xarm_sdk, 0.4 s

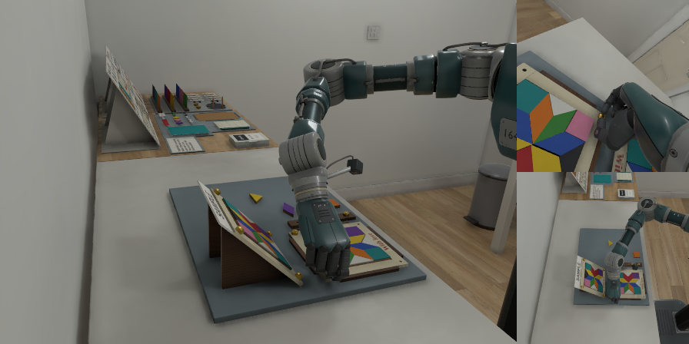R 495 3 840, 0 1 -100, 1 100 1, 3, tips 18 33 107, 19 57 108, 7 44 68, -10 41 60, -21 40 54. Base. Camera 831 564 1287, -31 -88 -37, -95 33 2
arm.set_servo_cartesian([495.4, 3.1, 839.9, 179.6, 0.2, 179.6])
arm.set_gripper_position(23)
arm.move_thumb(17.7, 33.0, 107.0)
arm.move_index(18.6, 56.8, 108.4)
arm.move_middle(6.6, 44.3, 67.6)
arm.move_ring(-10.1, 41.4, 59.5)
arm.move_little(-21.4, 40.4, 54.1)
base.move(0.0, 0.0, 0.0)

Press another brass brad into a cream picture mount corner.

arm.set_servo_cartesian([495.0, 2.6, 829.1, 179.6, 0.1, 179.6])
arm.set_gripper_position(5)
arm.move_thumb(18.6, 44.0, 100.8)
arm.move_index(21.4, 45.9, 101.2)
arm.move_middle(6.6, 45.3, 63.4)
arm.move_ring(-10.1, 42.4, 56.5)
arm.move_little(-21.7, 42.0, 51.2)
